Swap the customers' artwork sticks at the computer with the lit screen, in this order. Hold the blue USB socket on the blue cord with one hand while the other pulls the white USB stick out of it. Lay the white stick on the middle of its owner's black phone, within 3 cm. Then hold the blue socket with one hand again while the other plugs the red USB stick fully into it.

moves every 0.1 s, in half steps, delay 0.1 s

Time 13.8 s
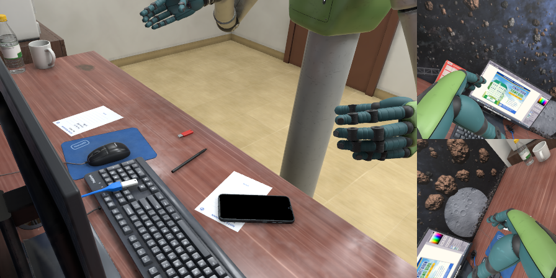C535 R469554478464518408412526540096t515488623i521606624m504606625r487607622l472604602e520584583 L550560357407522529535529589096t515512623i521394624m504394625r487393622l472396602e643591431

hold
Lm500502500
Li498500500m500519499r500511501l500502501
Li496500500m500544485r500542494l502524507
Li495500500m502555462r502563467l506554496
Lm502540456r503550448l507561468
Li498500500r502523457l505538455
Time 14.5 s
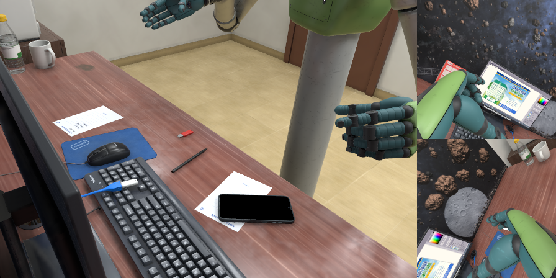C535 R469554478464518408412526540096t515488623i521606624m504606625r487607622l472604602e520584583 L550560357407522529535529589073t515512623i516395624m505453590r489457590l477451597e643591431

Ll501511465
Lm500501494l500500486
Lm500500495r500500498l501500497
Lr500500498l501500498
Ri501500500r500489501l500498501 Lr500500498
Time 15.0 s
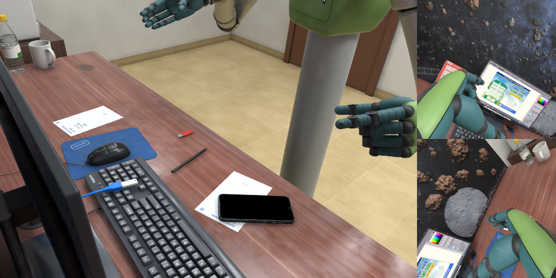C535 R469554478464518408412525540096t515488623i521606624m504606625r487607622l472604602e520584583 L550560357407522529535529589072t515512623i515395624m506456574r490461569l479462562e643591431

Ri502500500m501500500r500458494l502476507 Lr500500498
Ri502500500m502500500r502437467l506446496 Ll500500499
Rm502500500r503450448l507439468
Rl505462455 Lr500499499l500499499
Rl501489465
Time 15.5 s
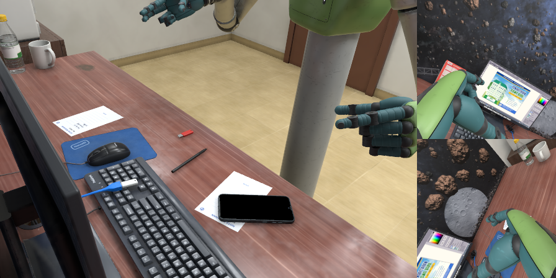C535 R469554478464518408412526540096t515488623i523606624m506606625r490540575l479538577e520584583 L550560357407522529535529589072t515512623i515395624m506456574r490461567l479462560e643591430

Rl500500486 Lr500499499
Ri500498501r500501495l500501494
R498506491503494507500t500506501i500491501m500494500 L488506506492504498500t500494501i500505501
R497516479506486518500t500511501i500486501m500488500 L470516514478512497500t500489501i500511501
R495528466510478531500t500511501i501488500m500488500r500500499 L448528521466518495500t500488501i500512501
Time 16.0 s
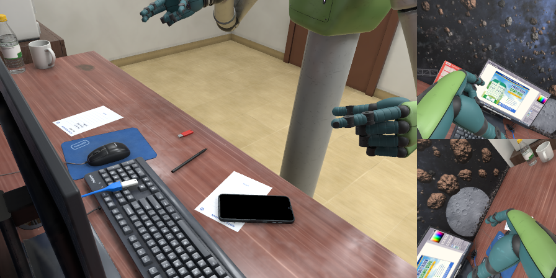C535 R469555476468518407408519536090t515494624i523596626m506600625r490541567l478539560e520584585 L548561358409526532539535585063t515506624i515401625m506456574r490460566l479461560e641592430

R495534458514472540500t500512500i501490500m500488500 L434538528456524494500t500489499i500513495
R494540452517468545500t500513500i500489500m500488500 L425542532448526493500t500489494i500513487
R495540450517466545500t500512500i500488500m500488500e483482513 L425542534446526492500t500488485i500513483
R495540450517466545500t500513500i500489500m500488500e477484503 L425542534446528492500t501490484i501510488
R493540449516466547500t500511500i500488500m500488500 L425542534448528493500t501492488i501510495
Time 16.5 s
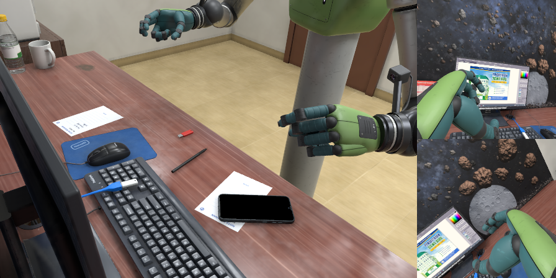C535 R468565463487523403403477507052t515512624i524578626m506581625r490540566l478539560e517580588 L528573367419547536559564549032t516487612i516423609m506456574r490460566l479461560e629594423

R493538447516464547500t500510500i500489500m500488500 L425542534449528491500t501489495i501508499
R495538450517466545500t500509500i500494500m500493500 L426540537449526491500t499497500i500503499r500500499l500500499
R493538447517466545500t500508500i500496500m500495500 L426542537448526493500t500491498i501509497m500500497r500500497l500500498
R493538447517466545500t500503500m500496500 L426542537448528493500t500498499i500501500m501500500r500500499l501500500
R495536448517466545500t500499500m500499500 L426542537448528493500m500500501r500500501l500500501
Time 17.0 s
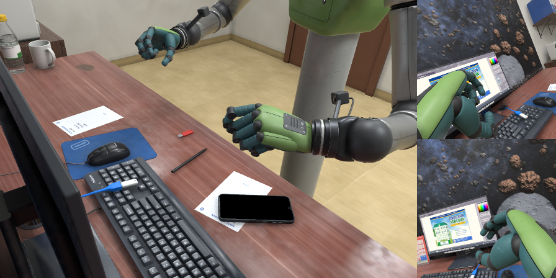C535 R467576449506536407424441472027t515526624i524567626m506568625r490540566l478539560e512580579 L508586376433569527571570498015t516476606i518434606m506457572r490460565l479461559e617593414

R495536448516466547500t500504499i500497499m500497499r500500499l500500499 L424542538446528492500i500499501m500500502l500500501
R493536447516466547500t500502500i500500499m500499500r500499500 L426542539446526492500t501495499i501506498m500500499r500500499l500500499
R494536445517466545500i500501500 L426542539448526493500t501499500i500499500m500500501r500499500l501500500
R496536446517466545500l501500500e474490424 L426544539448526493500m500500501r500500501
R495536448517466545500 L426544539448528493500i499496501m500500501r500500501l500500501
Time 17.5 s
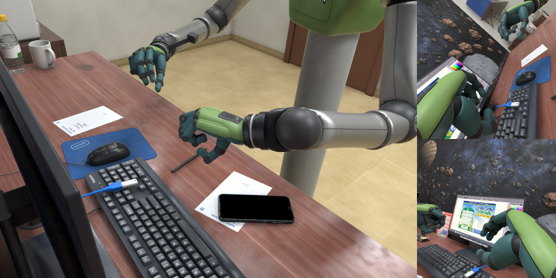C535 R467587434515554417469423444025t515527624i524567625m506566625r490540566l479539559e506580561 L488598386443582505569551448015t517475606i517432607m506457574r490460566l479461559e602589406

R496532452514470540500r500501500 L426544539448528493500
R499526461511476531500 L428544539448526493500
R499516475508486520500 L427544541448526493500
R498506491504494509500 L427544541448528493500
R500502500 L436548531458522495500
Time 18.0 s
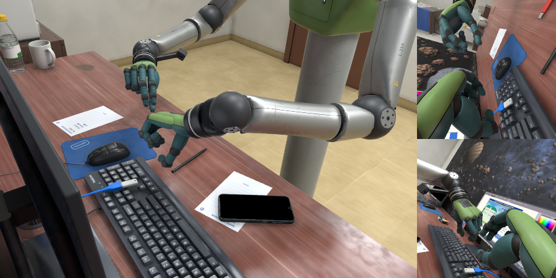C535 R466594426514565425500425434025t515527624i524567625m506566625r490540566l479539559e501576548 L468611396447582479552512416017t517476606i517431607m506457575r490460566l478461560e583584403

L448552513474514498500
L461550500488508499500
L475540494496502499500
L487526495
L495510497
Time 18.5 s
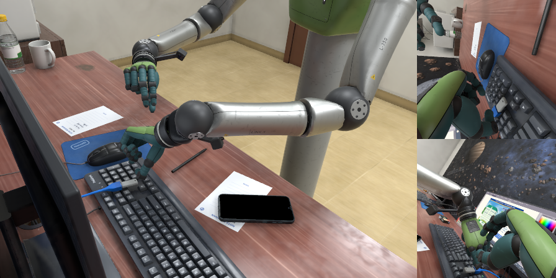C535 R466594426514565425500425434025t515527624i524567625m506566625r490540566l479539559e501576548 L459623396447580472546500411017t517476606i517431607m506457575r490460566l478461560e573582406

hold
hold
L500504500
L493518494
L488530491
L488530491
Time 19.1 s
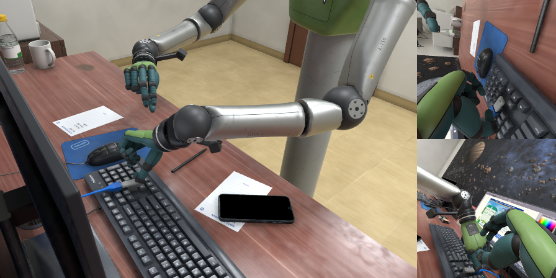C535 R466594426514565425499425434025t515527624i524567625m506566625r490540566l479539559e501576548 L457626395447580472546500411017t517476606i517431607m506457575r490460566l478461560e571582407

L495524495500500502500
L498520500
L500516500
hold
hold
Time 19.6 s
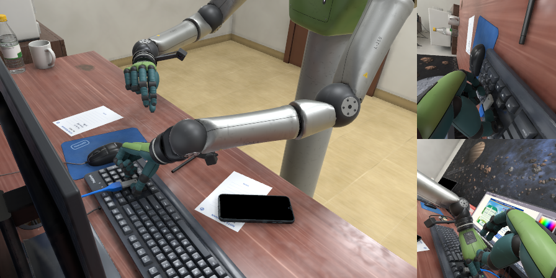C535 R466594426514565425499425434025t515527624i524567625m506566625r490540566l479539559e501576548 L456631394446580472546500411017t517476606i517431607m506457575r490460566l478461560e570582408

hold
Lt500496500i500505500
hold
Lt500496500i501505500
Lt500497500i501505500
Li501505500
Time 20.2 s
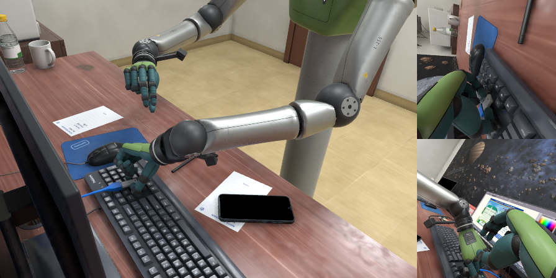C535 R466594426514565425499425434025t515527624i524567625m506566625r490540566l479539559e501576548 L456631394446580472546500411009t517471606i518437608m506457574r490460566l478461560e570582408

Lt500498500i500505500
Lt500497500i500505500
Lt500499500i499500500
Lt501497499i501503498m500500499r500500499l500500499
Lt501493497i502507496m500500497r500500497l501500497
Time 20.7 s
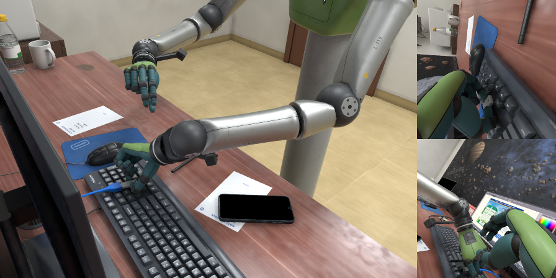C535 R466594426514565425499425434025t515527624i524567625m506566625r490540566l479539559e501576548 L456631394446580472546500411005t517469606i518440608m506457574r490460566l478461560e570582408

Lt501491495i502510494
Lm500500497r500500497l501499497
Lt501490495i502512494m500500497r500500497l501500497
Lm500500497r500500497l501500498
Lt500490495m500500497r500500497l500500498
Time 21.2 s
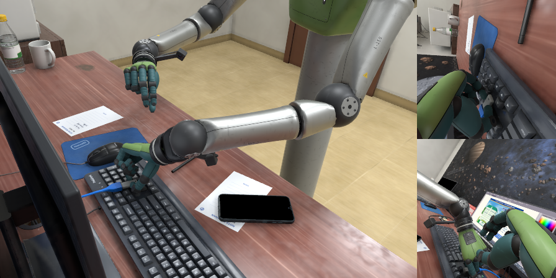C535 R466594426514565425499425434025t515527624i524567625m506566625r490540566l479539559e501576548 L456631394446580472546500411004t518468606i520440608m506457569r490460561l479461555e570582408

Lm500500497r500500497l500500498
hold
L500498500m500500497r500499498l500499498
L500488500
L502478502
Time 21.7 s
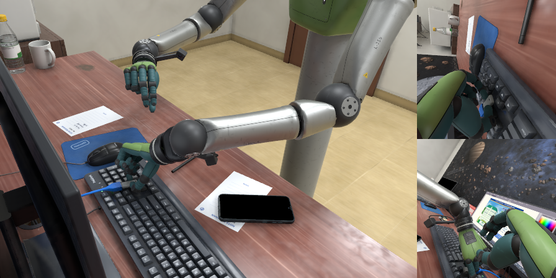C535 R466594426514565425499425434025t515527624i524567625m506566625r490540566l479539559e501576548 L456630394447580472546500411004t518468607i520441608m506457565r490459558l479460552e570582408

L503472503502502500500m500499498r499499499l500499499
L513474505512504501500
L525476508524506501500
R501504494 L535480510530508503500m500499499r500499499
R503510486 L535480510532510503500
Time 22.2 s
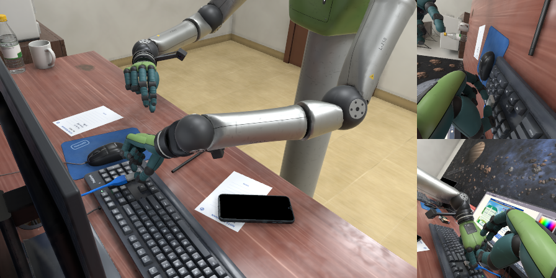C535 R466594426514565425499425434025t515527624i524567625m506566625r490540566l479539559e501576548 L461623396445582486543514411004t517468607i520441608m506455563r490458557l478459551e574582406

R503518478 L536482512534510502500i500510494r500499499
R504524474 L536482512534510502500t501492496i500509495r500499499
R505526470 L537484510532510503500t501496498i500506497l500499499
R505528468 L537486510532510503500t501495497i501507496
R505528468 L534484512532510503500
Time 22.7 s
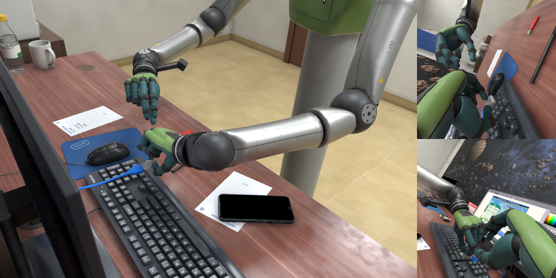C535 R468600418515565425499425434025t515527624i524567625m506566625r490540566l479539559e504577539 L471618401442580517534542416004t518467607i518441608m506455562r490457556l478458551e579584405

R505528468 L534484512534510504500t501493497i502508496
R505524470 L532486511530510503500t500493497
R503520476500502502500 L526490510524508501500i502509496
R503512484 L517492506516504500500t500493496i501509495
L509496504508502500500t500492496
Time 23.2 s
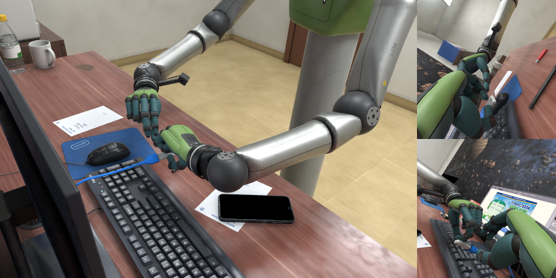C535 R469606411514565425500424434025t515527624i524567625m506566625r490540566l479539559e507576530 L478615404443572540527563427004t518467607i518442609m506455562r490457556l478458550e581585406

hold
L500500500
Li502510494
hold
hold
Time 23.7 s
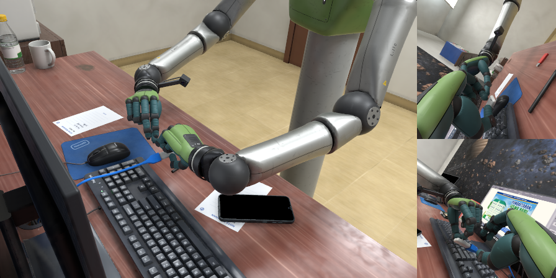C535 R469606411513565425500425434025t515527624i524567625m506566625r490540566l479539559e507576529 L479614405443571541527563427004t518467607i518442609m506455562r490457556l478458550e581585406

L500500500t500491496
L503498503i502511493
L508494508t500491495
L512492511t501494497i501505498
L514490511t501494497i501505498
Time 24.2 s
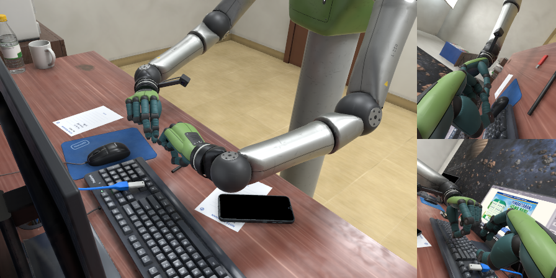C535 R469606411514565425500425434025t515527624i524567625m506566625r490540566l479539559e507576530 L481613406443571541527563427000t518461604i520449605m506455562r490457556l478458550e583587407

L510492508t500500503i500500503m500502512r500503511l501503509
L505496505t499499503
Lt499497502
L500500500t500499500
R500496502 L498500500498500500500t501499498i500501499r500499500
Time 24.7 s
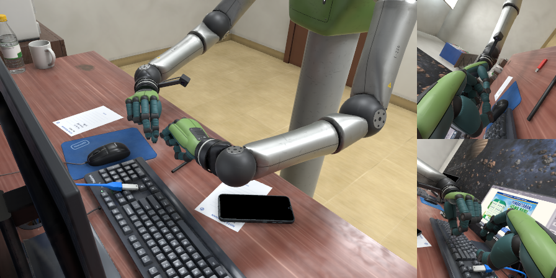C535 R469606411513565425500425434025t515527624i524567625m506566625r490540566l479539559e507576530 L482612407443571541527563427000t517460607i520448608m506457574r490460566l479461559e585587407

R498488510502504500500 L491502494487500501500t500504500i499496500
R494478519504508501500 L482504488477498501500t500510500i498487500
R492468529506512501500 L475506484469498501500t500511499i498484500
R491460531508514500500 L469510483465498502500t500511500
R493458533508514500500 L469510483463498502500i499494500
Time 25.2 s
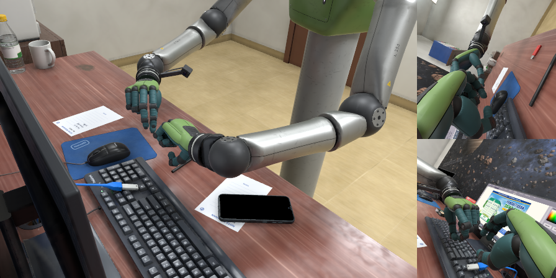C535 R467599417507568427494428431025t515527624i524567625m506566625r490540566l479539559e503576541 L476614403442578524527546416012t517472606i518433608m506457574r490459566l479461559e583585405

R493460531506512501500 L469510481463498502500
R494468527506510501500 L469510481461496501500
R496476520504508499500 L467510480461496501500
R498488510 L467510482463498502500
L467514482465498500500
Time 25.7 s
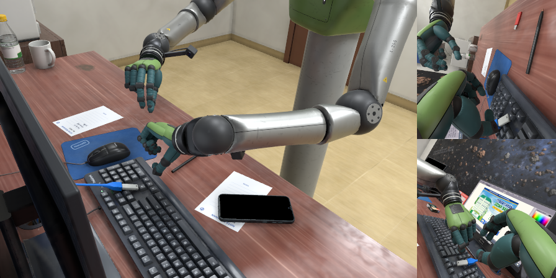C535 R465592423501572430488431429025t515527624i524567625m506566625r490540566l479539559e495568553 L468617397440580494529514405016t517475607i517431608m506457574r490459566l479461559e578582403

L467522484473498500500
L468526487484498500500
L474526490492500500500
L479522493496500501500
hold
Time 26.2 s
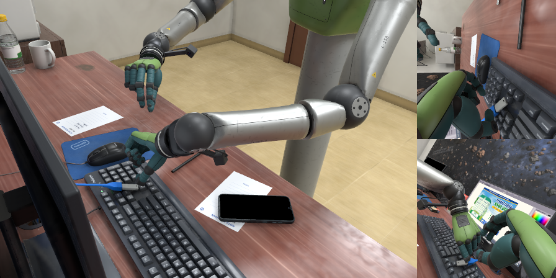C535 R465592423501572430488431429025t515527624i524567625m506566625r490540566l479539559e495569553 L460624393441578482529500404016t517475607i517431608m506457574r490459566l479461559e571580404

L496502499
L500500500
hold
L498504500499500504500t500499500i500501500
L494510499490500516500t500496499i501503499m500500499r500500499l500500499
L490516498484500527500t500499500i500501500m500499500r500501500l500501500
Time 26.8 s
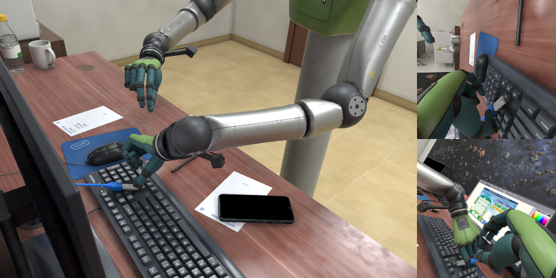C535 R465592423501572430488431429025t515527624i524567625m506566625r490540566l479539559e495569553 L459625393436574479530498404014t517474607i517432608m506457574r490459566l479461559e572581405

L488520497480502533500t500497499i500502499m500500499r500500499l500500499
L488520497483502531500t500501500i500499500m500500501r500500501l500500501
L493522496489500520500i500500501
L496522499493500511500i500500501
R500500502 L498518500
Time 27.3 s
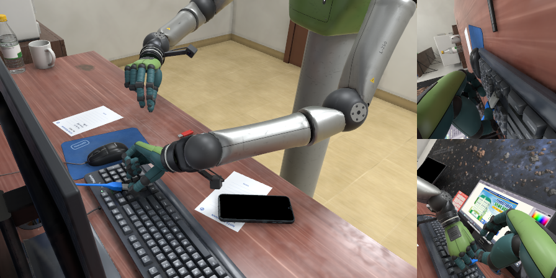C535 R465592423501572430488431429025t515527624i524567625m506566625r490540566l479539559e495569553 L456629392422556472530493405014t517473606i517433608m506457574r490460566l478461560e575586410

L500514500
hold
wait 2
Lt500499500i500501499
Lt500495500i500505500
hold
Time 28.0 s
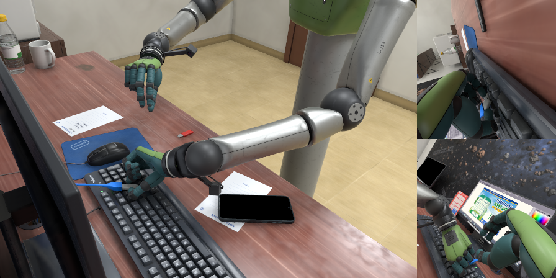C535 R465592423501572430488431429025t515527624i524567625m506566625r490540566l479539559e495569553 L456631392422555471530492405013t517473606i517434608m506457574r490460566l478461560e575586411

Li501505500
Li501505500
Lt501498500i501505500
Lt501501500i500501499
Lt501498498i501504497m500500498r500500498l501500499
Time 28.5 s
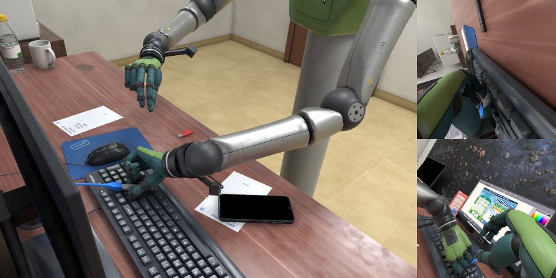C535 R465592423501572430488431429025t515527624i524567625m506566625r490540566l479539559e495569553 L456631392422555471530492405006t517469606i518440609m506457574r490460566l478461560e575586411

Lt501494497i501507496m500500497r500500497l501500497
Lt500496498i500504498m500500497
Lt500496499i501505498m500500497r500500497l501500497
Lm500500497r500500497
Lm500500497r500500497l500500498
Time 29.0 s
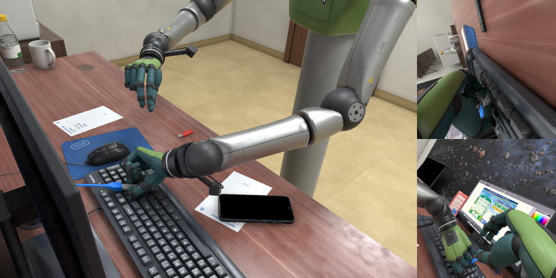C535 R465592423501572430488431429025t515527624i524567625m506566625r490540566l479539559e495569553 L456631392422555471530492405005t518468606i518440608m507457570r490460563l479461556e575586411

Lm500500497r500500497l500500498
hold
Lm500500497r500499497l500499498
L500494500
L500486502m500500497r500499498l500499498
